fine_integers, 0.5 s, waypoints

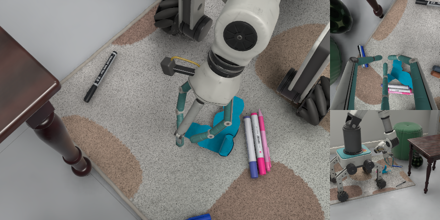R 446 15 111, 40 -5 -92, -92 -1 -40, 20, tips 0 -16 199, 14 9 200, -14 9 200. Base. Camera 662 149 916, -27 -23 -93, -60 80 -2
44550,1547,11122,-20191,20186,-4741,2008,0,-1639,19870,1386,902,19964,-1358,918,19995,0,0,0

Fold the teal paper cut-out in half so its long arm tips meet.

43159,4394,12840,-21765,17609,-973,4253,0,-2860,19933,2494,1415,19886,-2490,1422,19910,-20,0,0
